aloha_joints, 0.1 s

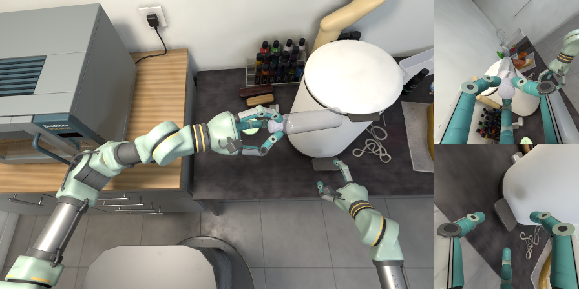R joints -34 58 31 110 -127 49 -136, 422 -540 101, 76 6 -64, 38 -84 38, 90, tips 0 -51 149, 46 27 148, -47 27 148. L joints 74 -3 -61 100 -141 50 -94, 453 -304 433, 20 -97 -16, -96 -17 -21, 23, tips 0 19 146, 16 -10 146, -18 -10 146. Torso joints 349. Camera 205 -222 911, 40 9 -91, 0 -100 -10
[1.292, -0.053, -1.073, 1.737, -2.454, 0.868, -1.645, 0.16, 0.000, 0.019, 0.146, 0.016, -0.010, 0.146, -0.018, -0.010, 0.146, -0.601, 1.013, 0.540, 1.925, -2.223, 0.848, -2.368, 0.63, 0.000, -0.051, 0.149, 0.046, 0.027, 0.148, -0.047, 0.027, 0.148, 0.349]

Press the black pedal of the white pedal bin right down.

[1.291, -0.053, -1.073, 1.737, -2.454, 0.868, -1.645, 0.05, 0.000, 0.009, 0.141, 0.002, -0.003, 0.139, -0.003, -0.002, 0.138, -0.601, 1.013, 0.540, 1.925, -2.223, 0.848, -2.368, 0.55, 0.000, -0.039, 0.151, 0.041, 0.024, 0.151, -0.042, 0.024, 0.151, 0.349]
